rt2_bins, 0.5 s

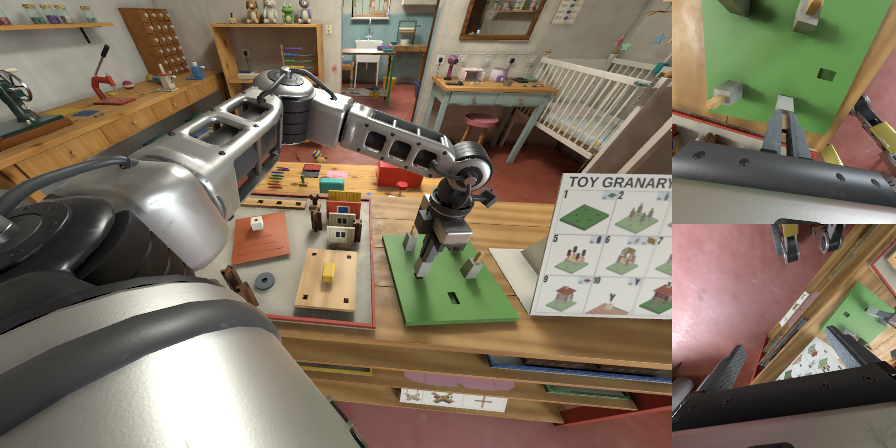R 343 -212 385, 0 0 -100, 0 100 0, 110. L 463 125 102, 0 0 -100, -70 -72 0, 8. Base. Head 43 43. Camera 100 57 480, 53 50 -68, 69 -73 0

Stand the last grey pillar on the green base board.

0 128 128 128 128 128 128 0 128 129 115 128 128 128 255 128 128 128 128 128
